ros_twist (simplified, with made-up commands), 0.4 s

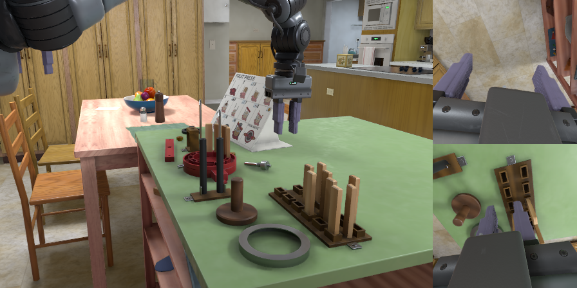R 262 -685 181, -1 1 -100, 44 -90 -1, 27. L 387 63 298, 0 0 -100, 0 -100 0, 94. Base. Camera -613 -698 380, 94 19 -27, 20 -98 0

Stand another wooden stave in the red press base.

right_twist: {linear: {x: -0.138, y: -0.116, z: -0.061}, angular: {x: 0.00, y: -0.01, z: 0.13}}
right_gripper: {position: 0.027}
left_twist: {linear: {x: 0.000, y: 0.000, z: 0.000}, angular: {x: 0.00, y: 0.00, z: 0.00}}
left_gripper: {position: 0.094}
cmd_vel: {linear: {x: 0.000, y: 0.000}, angular: {z: 0.000}}
